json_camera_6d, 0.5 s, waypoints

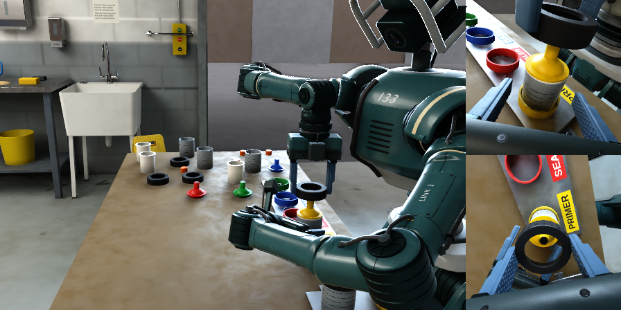R 175 73 953, -1 96 30, 100 1 0, 67. L 155 163 954, 62 11 78, 75 20 -63, 82. Base. Camera 490, 1 -96 -29
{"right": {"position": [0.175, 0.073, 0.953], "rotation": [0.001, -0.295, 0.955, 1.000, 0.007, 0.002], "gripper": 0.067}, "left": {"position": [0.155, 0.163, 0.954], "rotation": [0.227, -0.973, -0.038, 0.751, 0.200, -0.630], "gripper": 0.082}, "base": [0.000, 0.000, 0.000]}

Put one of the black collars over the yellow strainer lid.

{"right": {"position": [0.176, 0.098, 0.960], "rotation": [0.001, -0.295, 0.955, 1.000, 0.007, 0.001], "gripper": 0.058}, "left": {"position": [0.167, 0.166, 0.971], "rotation": [0.233, -0.972, -0.044, 0.751, 0.208, -0.627], "gripper": 0.082}, "base": [0.000, 0.000, 0.000]}
